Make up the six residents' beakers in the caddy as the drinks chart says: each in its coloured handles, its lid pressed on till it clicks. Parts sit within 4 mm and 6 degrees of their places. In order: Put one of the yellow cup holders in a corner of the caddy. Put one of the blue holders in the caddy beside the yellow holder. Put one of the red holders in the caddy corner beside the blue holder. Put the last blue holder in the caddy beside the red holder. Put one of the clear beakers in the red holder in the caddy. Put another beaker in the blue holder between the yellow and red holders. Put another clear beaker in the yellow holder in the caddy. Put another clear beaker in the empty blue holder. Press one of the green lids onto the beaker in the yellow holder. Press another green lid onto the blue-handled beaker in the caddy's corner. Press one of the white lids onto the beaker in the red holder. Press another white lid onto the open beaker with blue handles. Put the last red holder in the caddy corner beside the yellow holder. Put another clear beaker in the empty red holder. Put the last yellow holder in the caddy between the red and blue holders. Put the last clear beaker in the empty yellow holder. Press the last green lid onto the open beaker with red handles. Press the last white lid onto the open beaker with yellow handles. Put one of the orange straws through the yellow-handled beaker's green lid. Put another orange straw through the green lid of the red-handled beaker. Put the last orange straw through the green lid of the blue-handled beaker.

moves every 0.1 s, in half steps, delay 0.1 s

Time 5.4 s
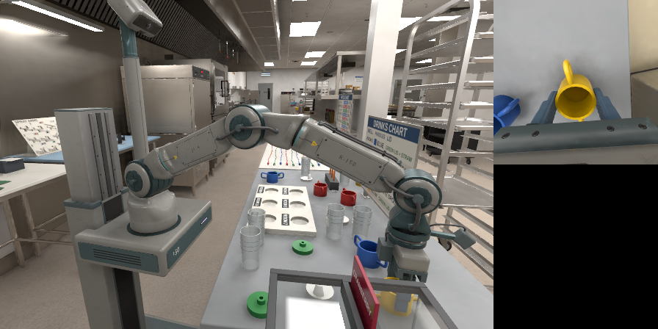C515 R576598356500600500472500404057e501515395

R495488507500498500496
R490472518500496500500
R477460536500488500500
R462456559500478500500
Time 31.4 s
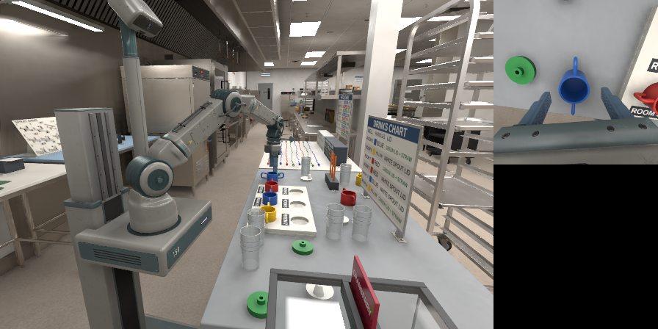C515 R533587556500600500510500400082e480504489

R500500500500500500500
hold
hold
R497512501500500500495
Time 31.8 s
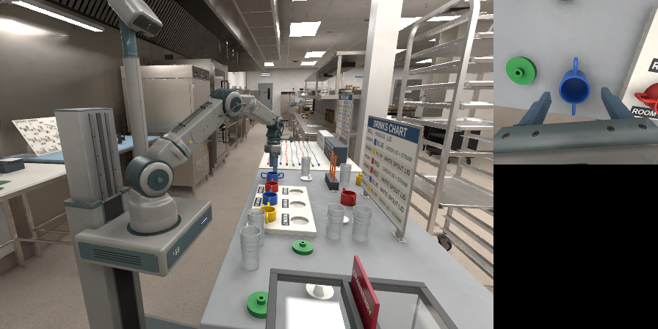C515 R533587556500600500510500400082e480504489

R494528504
R496540505
R498542499
R499534497
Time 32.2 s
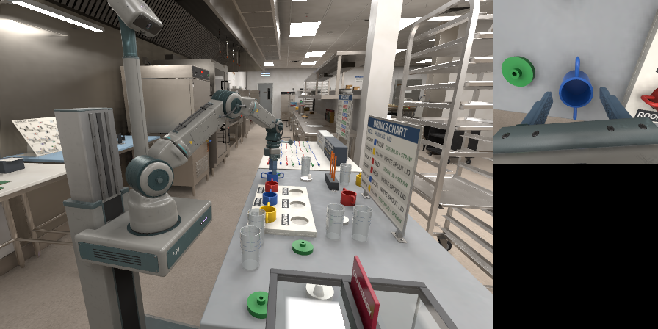C515 R532592557500600500510500400077e481506491

R501524498
R500516500
R500510500
hold
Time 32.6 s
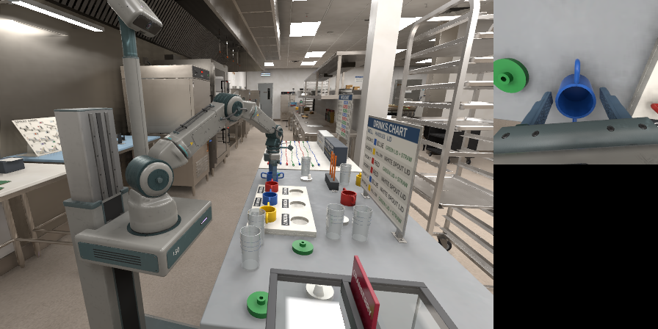C515 R532598556500600500510500400077e482508492

hold
hold
R500500500500500500477
hold
hold
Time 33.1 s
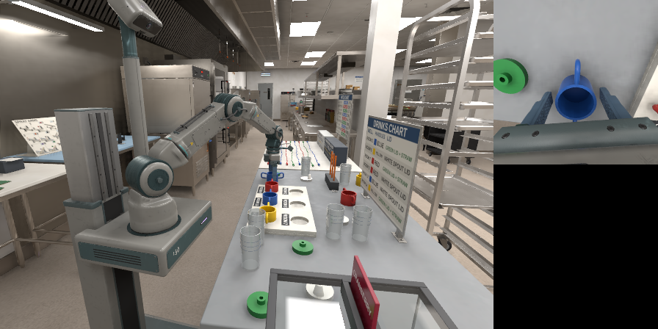C515 R532599556500600500510500400075e482508492

hold
R502490494500498500500
R506472483500492500496
R515456463500478500500
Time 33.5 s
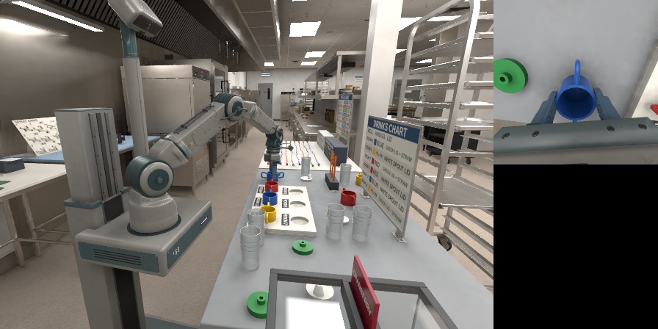C515 R532597556500600500511500401057e482508491

R526448439500454500500
R533448425502438501500
R534450421502428501500
R532458422500424500500
